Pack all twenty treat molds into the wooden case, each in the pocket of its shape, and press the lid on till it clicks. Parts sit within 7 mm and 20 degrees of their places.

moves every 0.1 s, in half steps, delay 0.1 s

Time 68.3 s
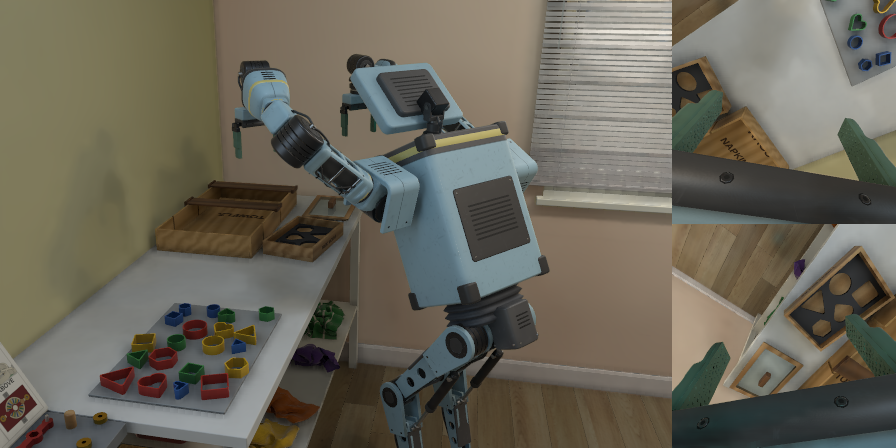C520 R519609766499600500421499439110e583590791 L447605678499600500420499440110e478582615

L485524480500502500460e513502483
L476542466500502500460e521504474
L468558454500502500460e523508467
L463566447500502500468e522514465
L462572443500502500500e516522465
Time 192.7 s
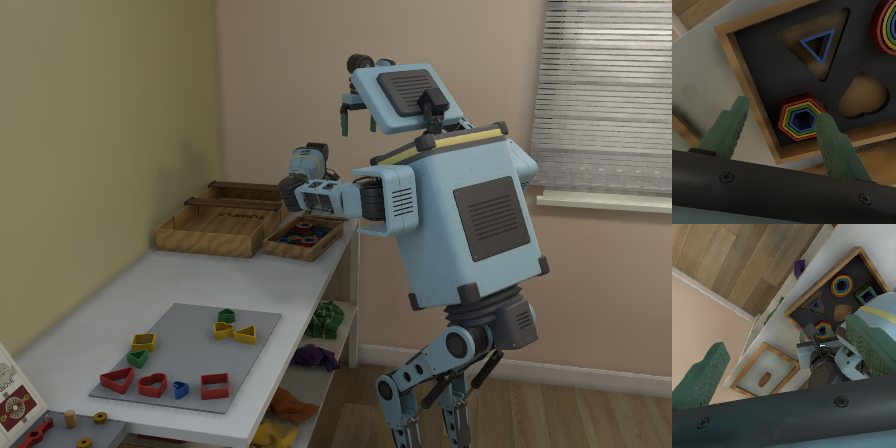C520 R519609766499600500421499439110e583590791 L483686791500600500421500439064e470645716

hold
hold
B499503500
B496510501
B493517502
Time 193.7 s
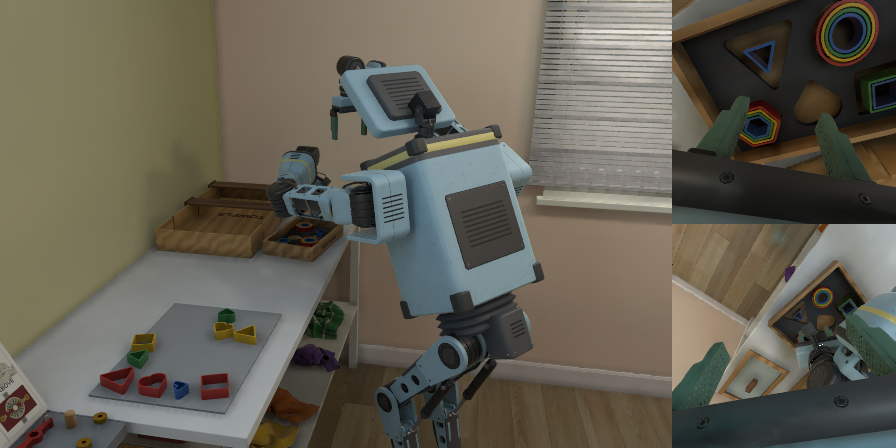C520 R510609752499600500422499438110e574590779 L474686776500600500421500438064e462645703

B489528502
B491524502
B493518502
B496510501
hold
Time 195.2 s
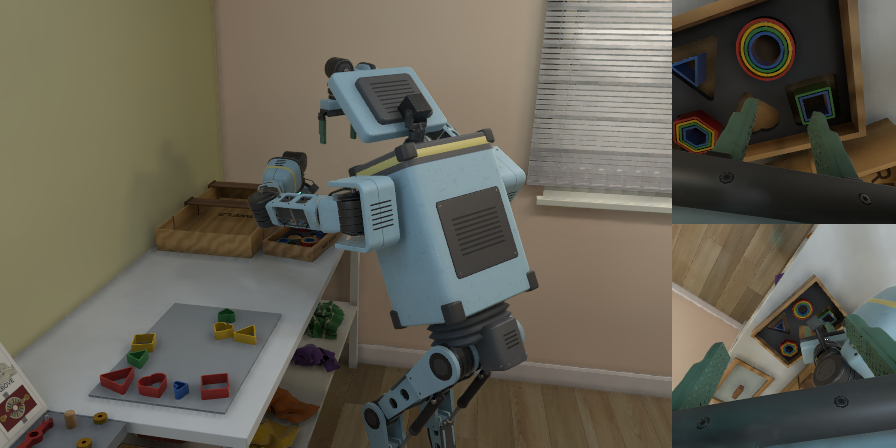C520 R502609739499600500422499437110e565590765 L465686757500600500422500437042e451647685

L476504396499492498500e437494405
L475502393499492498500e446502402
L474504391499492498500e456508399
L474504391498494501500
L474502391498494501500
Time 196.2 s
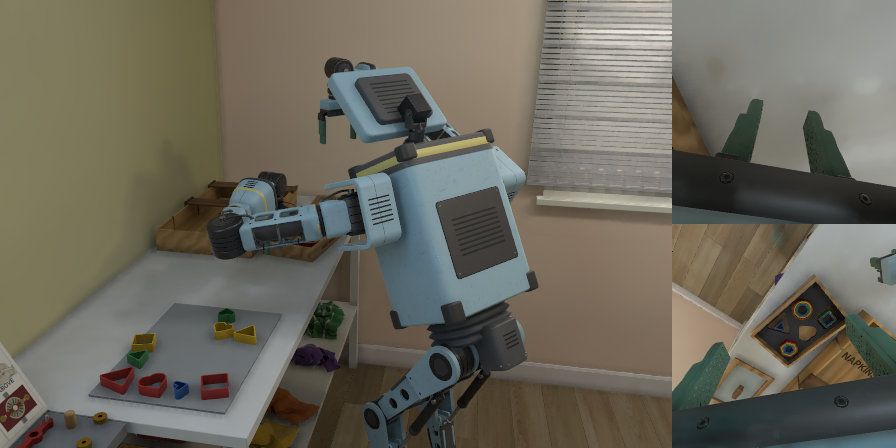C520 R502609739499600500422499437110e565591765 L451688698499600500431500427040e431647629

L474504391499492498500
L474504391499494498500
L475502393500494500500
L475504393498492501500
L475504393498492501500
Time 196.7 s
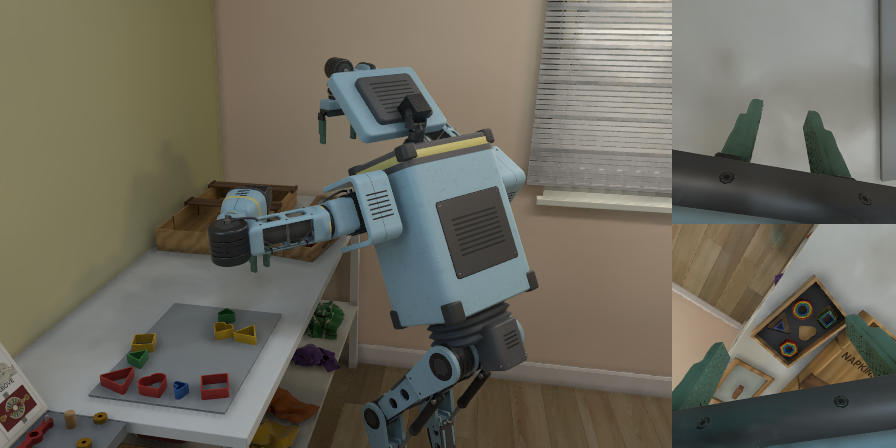C520 R502609739499600500422499437110e565591765 L445689668500600501437500423040e438637594

L472504391500492500500
L474504391500494500500
L475502393500494500500e583442426
L475504393498492501500e583452434
L473504393498492501500e580458448
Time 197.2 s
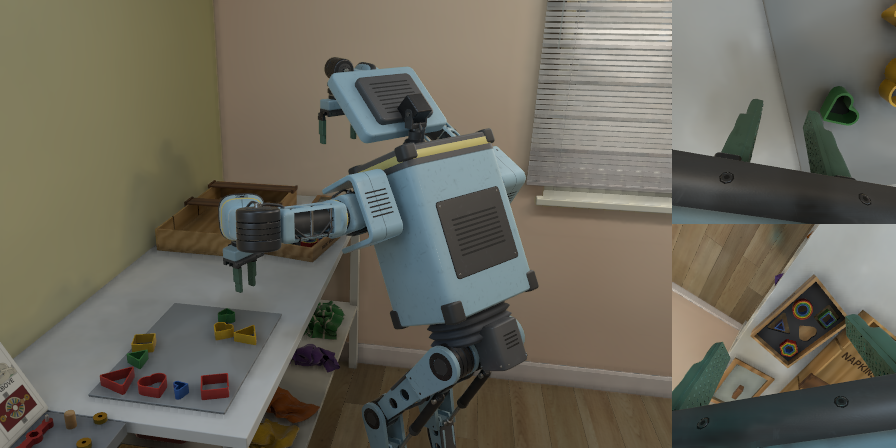C520 R502609739499600500422499437110e565591765 L438690639500600501442500419040e459620569

L472504391500492500500e578462457
L474504391500492500500e575468464
L475504393500494500500e565474474
L475504393498494501500e556484479
L473504393498492501500e549490482
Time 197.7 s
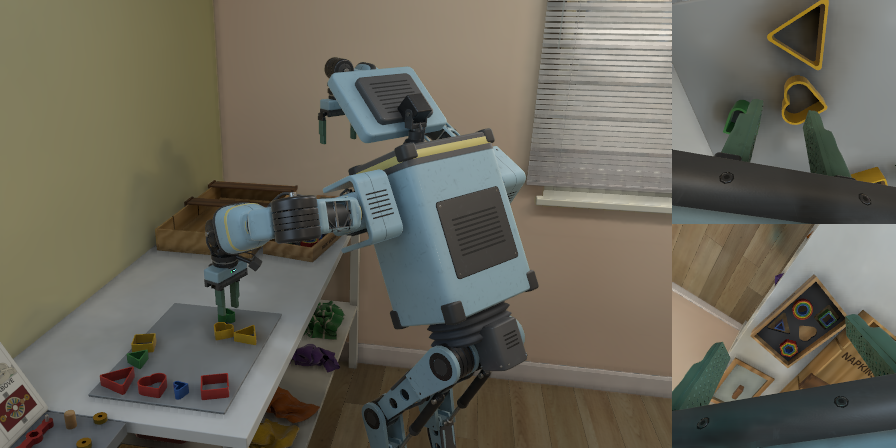C520 R502609739499600500422499437110e565591765 L431692608500600501448500415040e480610558

L473506393500492500500e540496487
L474506391500494500500e532500489
L475506393498494501500e525504492
L475506393498492501500e516508492
L475506393498492501500e508514493
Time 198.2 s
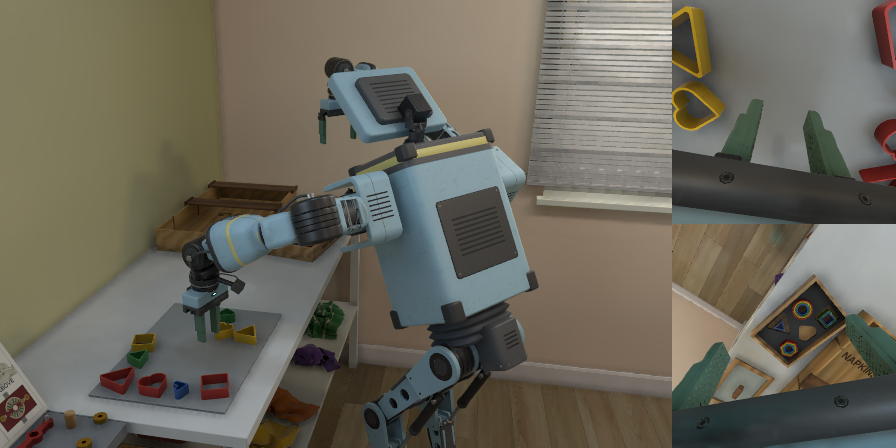C520 R502609739499600500422499437110e565590765 L425693579500600500454500411040e491609554

L474506391498492501500
L475508394500494500500
L476510405500494500500
L478510415498494501500
L485508437498494501500
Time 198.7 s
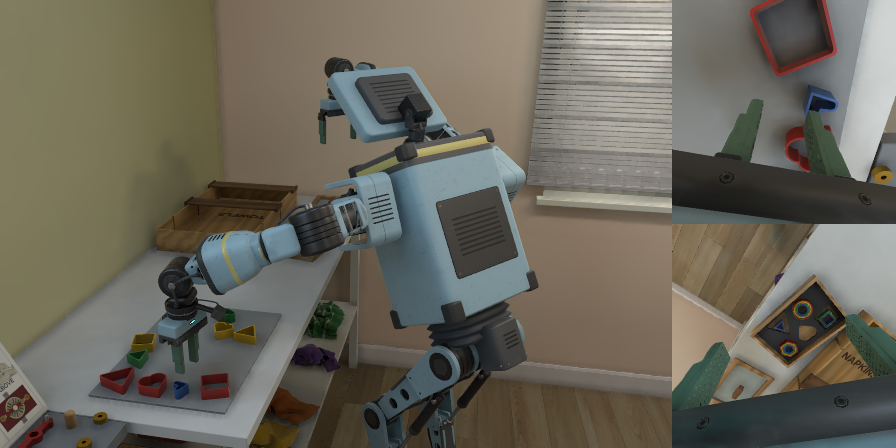C520 R502609739499600500422499437110e565590765 L418696550500600501460501408040e491614553

L490508459
L496504480
hold
L500500500
hold
L500502500
L500508500
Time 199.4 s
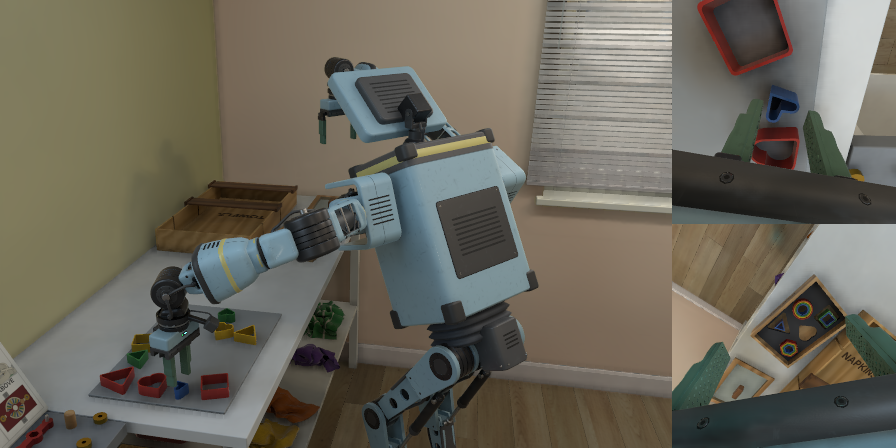C520 R502609739499600500422499437110e565590765 L416697543500600500462500408040e488617553

L500516500
L500522500
L500524500
L500520500
L500514500
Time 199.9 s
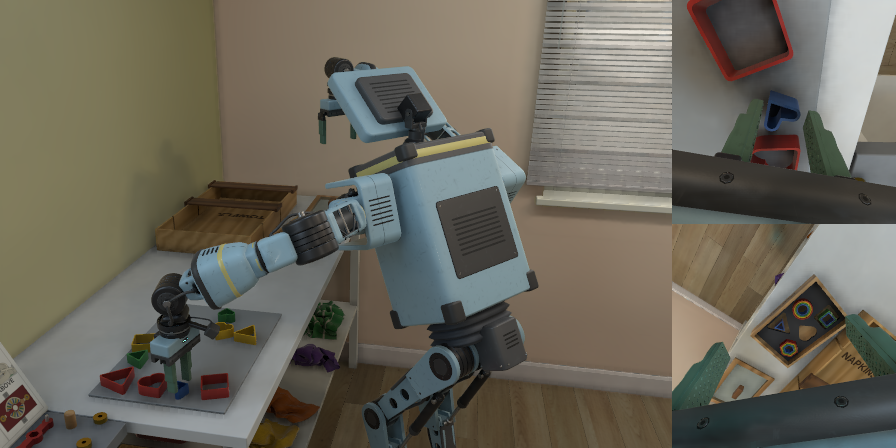C520 R502609739499600500422499437110e565590765 L417701542500600500462500408040e487618553

L500508500
hold
hold
L501500502500500500486
hold
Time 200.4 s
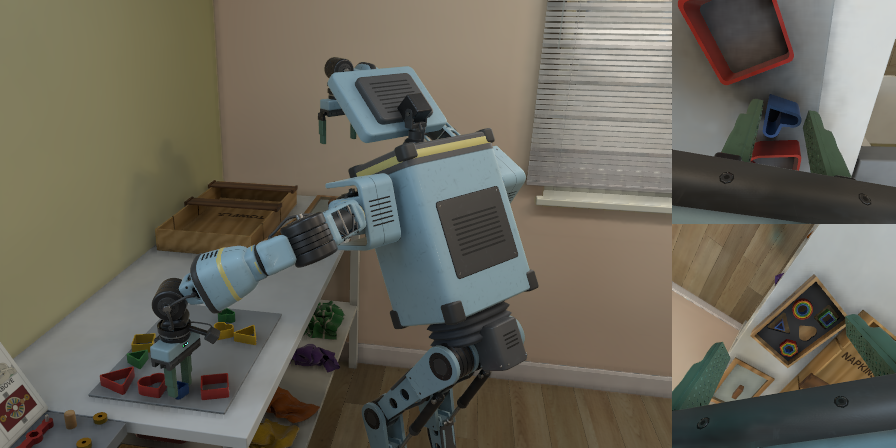C520 R502609739499600500422499437110e565590765 L416703543500600500462500408040e487619553

hold
hold
L499496498
L499484498
L501468502
L503450509500502500500
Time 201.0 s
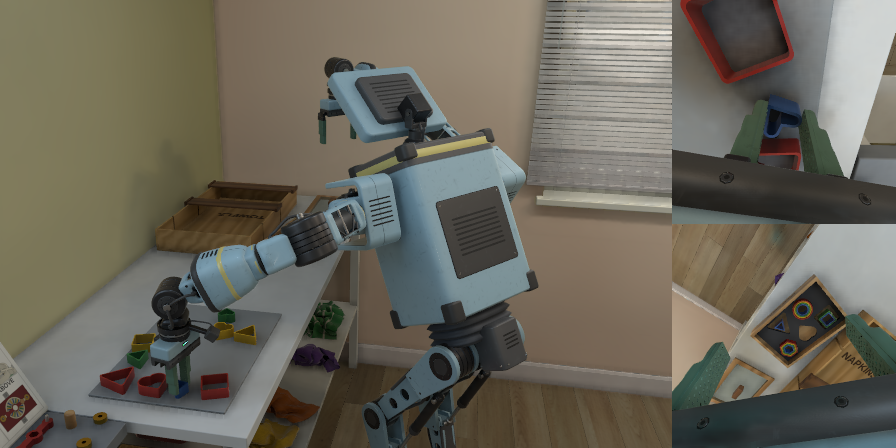C520 R502609739499600500422500437110e565590765 L416702543500600500462500408031e487618553

L504438520500504500500
L511444551499506498500
L517460583499508498500e522474501
L520478599500510500500
L523492606502510499500
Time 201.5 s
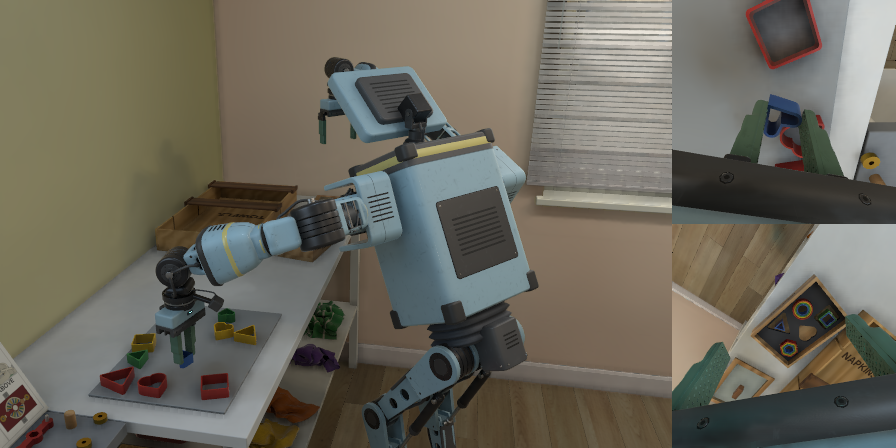C520 R502609739499600500422500437110e565590765 L419688554500600499458499409031e492611553

L524498610502510499500
L522500611502510499500
L522500611502510499500
L524502610502508499500
L524502608502508499500e469504508
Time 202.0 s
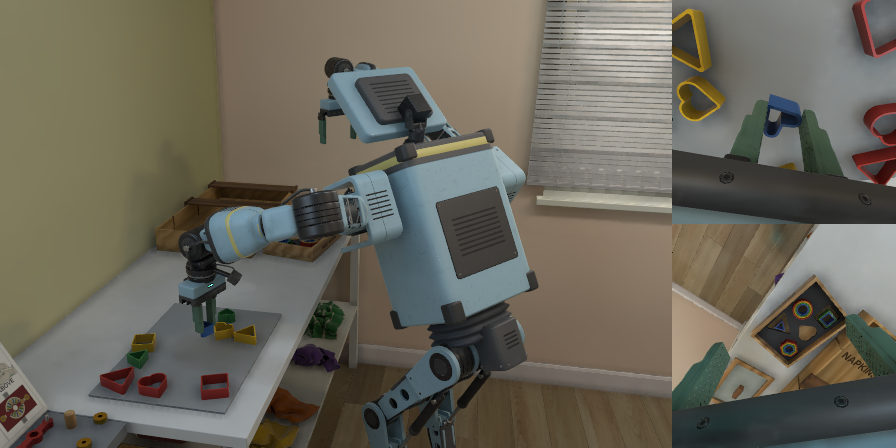C520 R502609739499600500422500437110e565591764 L425687583500600499449499414031e491606555

L524500608502510499500e460510511
L524500608500510500500e451512517
L524502608500510500500
L522502609502510499500
L522500609502510499500
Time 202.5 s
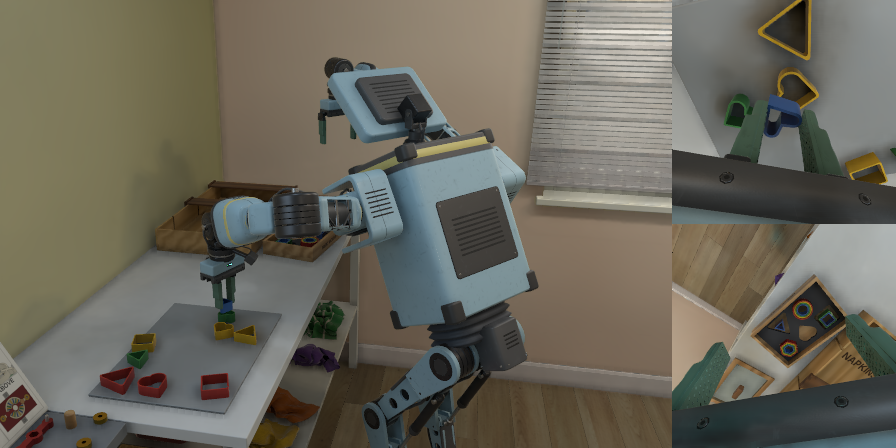C520 R502609739499600500422500437110e565591765 L431687613500600499442499419031e479608559

L523500606502508499500
L524500608500508500500
L524500610500510500500
L524502608500510500500
L524502610502510499500
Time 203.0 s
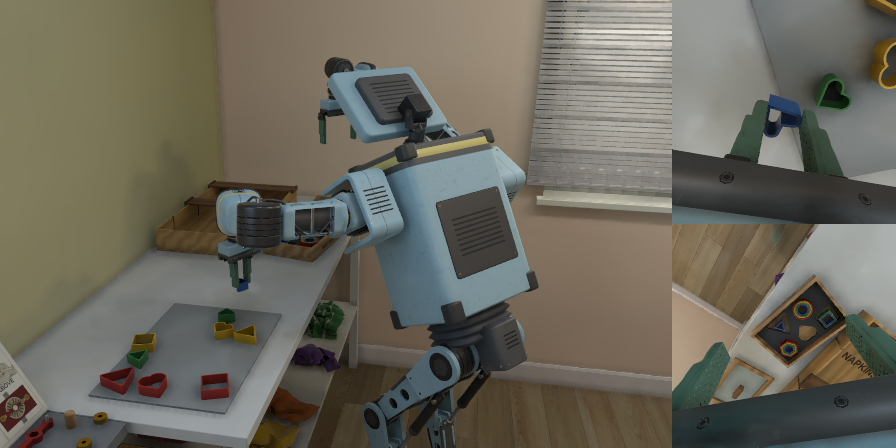C520 R502609739499600500422500437110e565590764 L437687643500600499435499424031e457619571

L524500608502510499500
L524500608500510500500
L524500610500510500500e444574616
L522500611500510500500e456558620
L522500611500510500500
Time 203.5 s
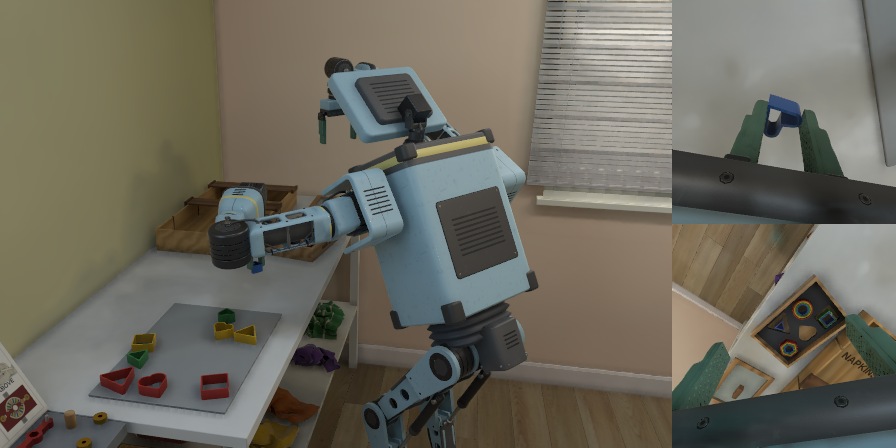C520 R502609739499600500422500437110e565590764 L443687673500600500428500431031e437640597

L526502609500510500500
L525502607502510499500
L524502608502510499500e496514615
L524500608501510502500e501498611
L524498610501510502500e510496611
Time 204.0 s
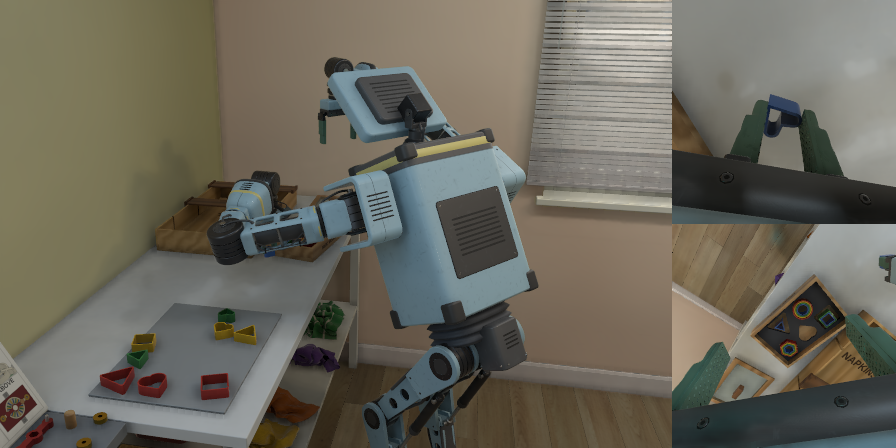C520 R502609739499600500422500437110e565590765 L449687704501600499422500438031e432650631

L524500610502510499500e515486607
L523502606502508499500e520478599
L523500606503508501500e529484600
L524500608503510501500e540492600
L522502609500510500500e548490598
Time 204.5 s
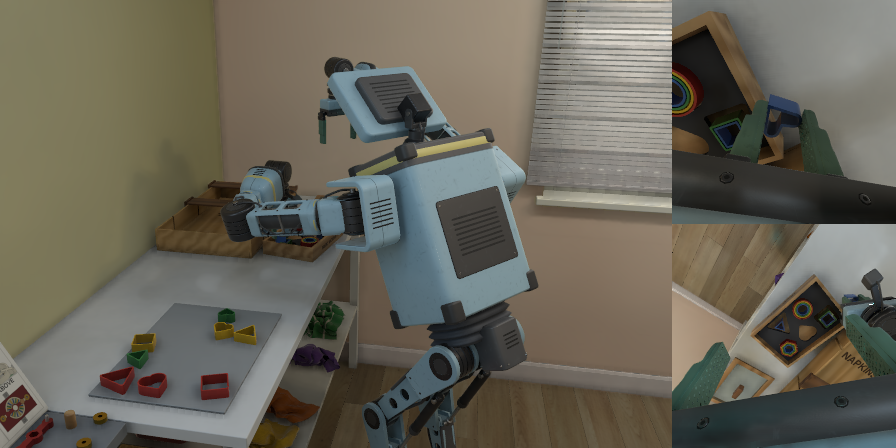C520 R502609738499600500422500437110e565590764 L455687734500600500417500445031e437646661

L522502611500510500500
L523508606502510499500
L520510599503510501500
L516514585503510501500
L511518559
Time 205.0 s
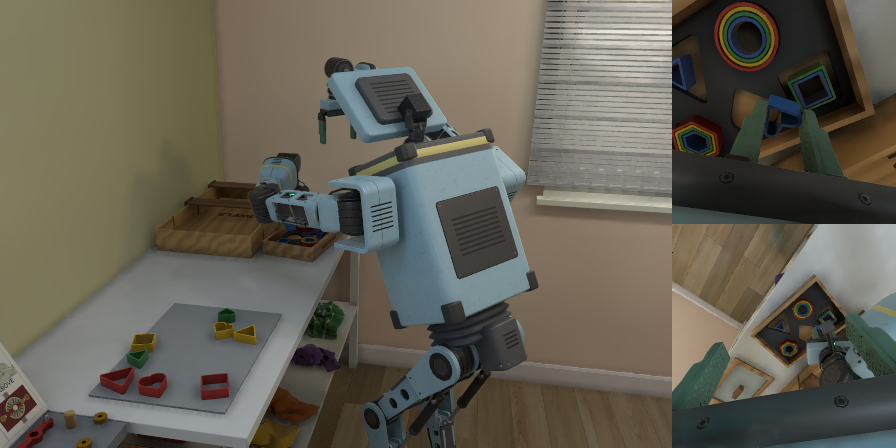C520 R502609739499600500422500437110e565590765 L461688763500600499412500453031e453643688

L507522534502504499500
L501516515
hold
hold
L500500500
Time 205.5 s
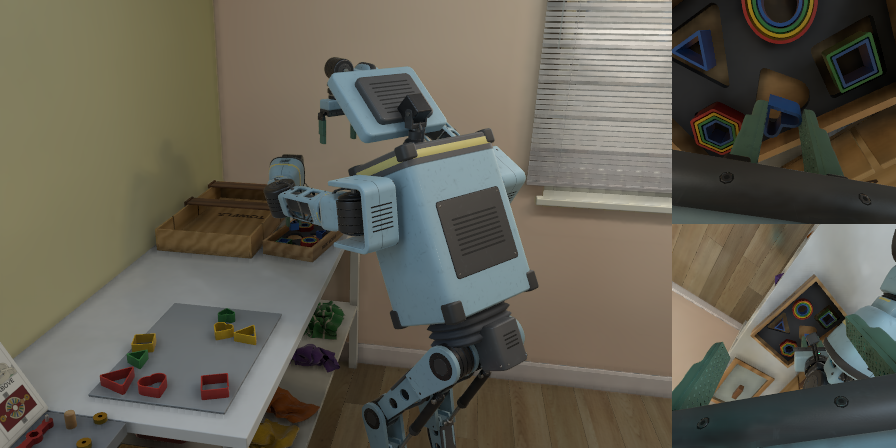C520 R502609739499600500422500437110e565590765 L462692772500600500410500456031e461643695

hold
L500508500
L501514502
L501522502
L502528499
L499530498
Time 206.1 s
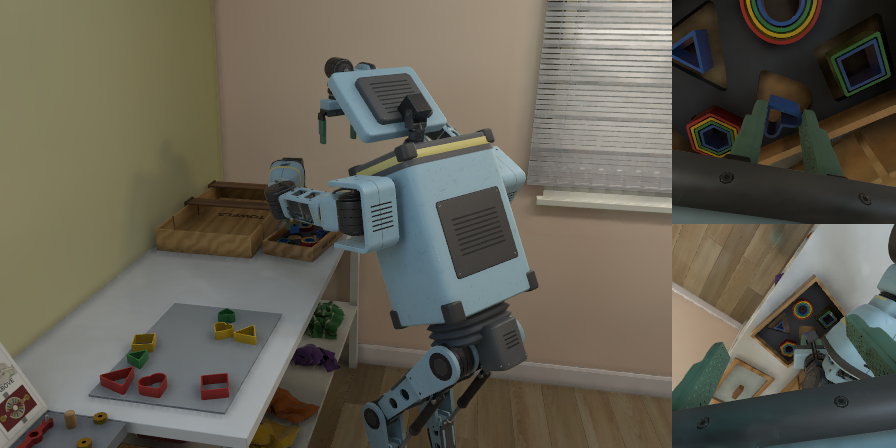C520 R502609739499600500422499437110e565590765 L463696772500600500410500456031e462644695

L500528500
L500522500
L500514500
hold
hold
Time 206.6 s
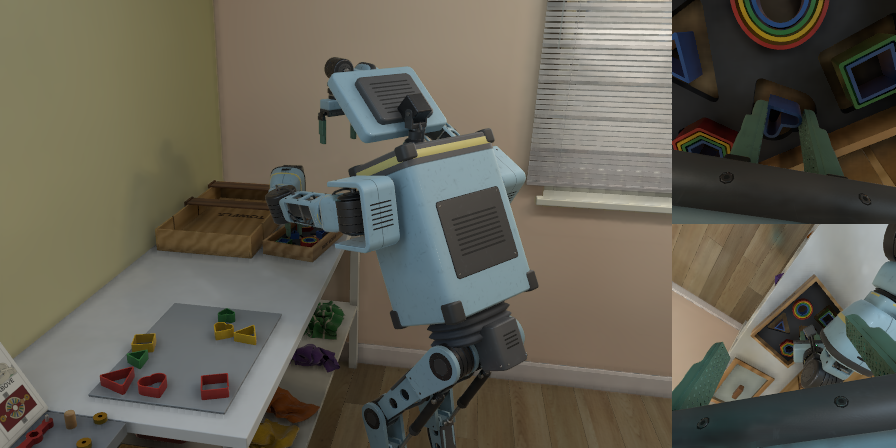C520 R502609739499600500422499437110e565590765 L463701772500600500410500456031e462648695

L500502500500500500523
hold
hold
hold
L500496500
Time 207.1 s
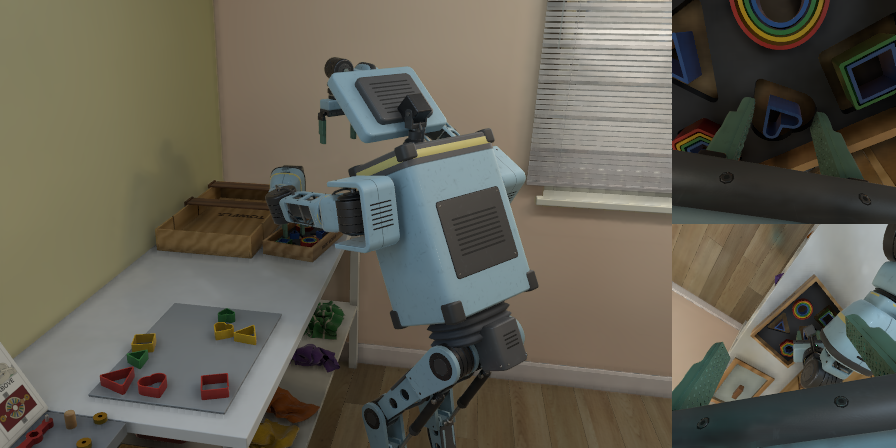C520 R502609739499600500422499437110e565590765 L463702772500600500410500456054e462648695

L500484500
L499470498
L497456492500502500500e485474494
L494446483500504500500
L488452451500504500500
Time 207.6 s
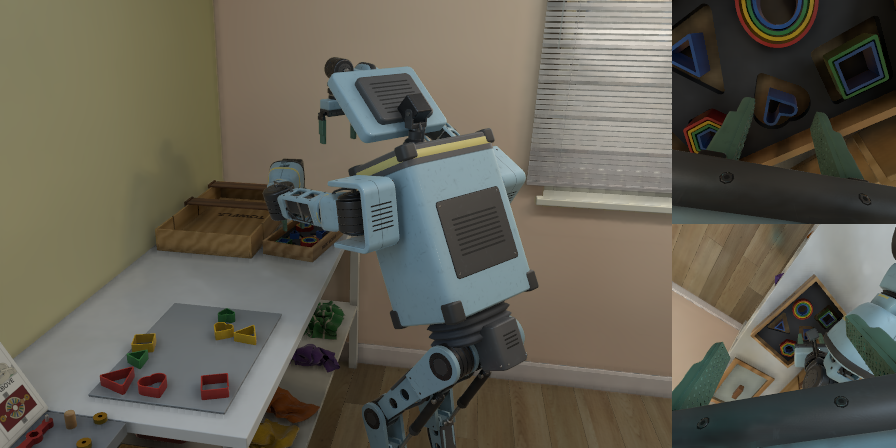C520 R502609739499600500422499437110e565590765 L462694771500600500410500457054e461645694

L480466422500506500500
L474482403499506498500
L475492399499506498500
L474498397497506499500e442508408
L475500394497508499500e447502406
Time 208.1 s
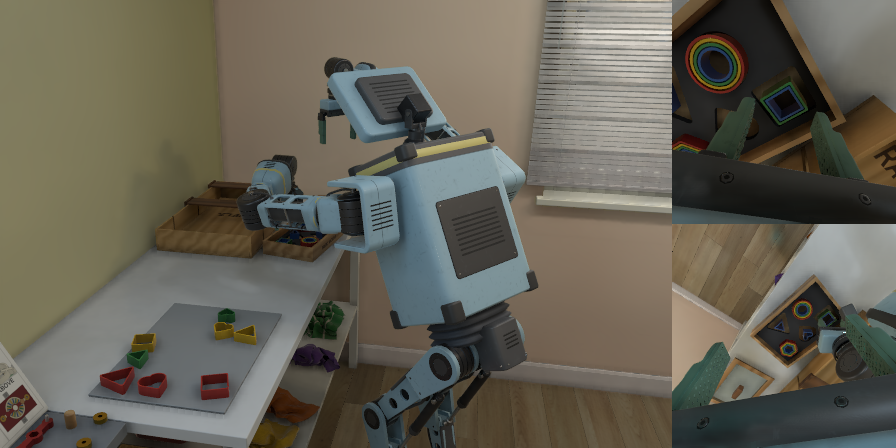C520 R502609739499600500422499437110e565590765 L457687748500600501407500462054e444645676

L473500395500508500500
L474500397499506498500
L474500397497506499500
L473502395497506499500
L474500397500506500500
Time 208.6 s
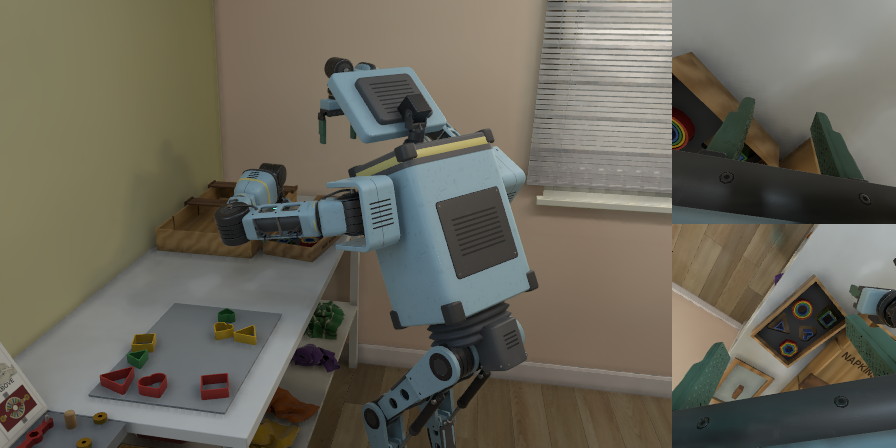C520 R502609739499600500422499437110e565591765 L450687719500600500405500468054e433646649

L474500397500508500500
L474500397497508499500
L474500397497506499500
L474500397500506500500
L475500399500506500500
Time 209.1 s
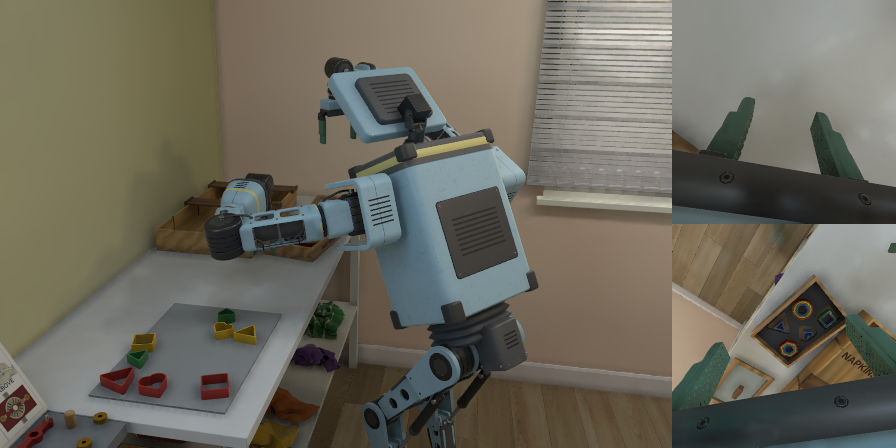C520 R502609739499600500422499437110e565591765 L443687691500600500403500474054e432643618

L475500399500506500500
L474500397500506500500
L474500397498508501500
L474500397497508499500
L472500398499506498500
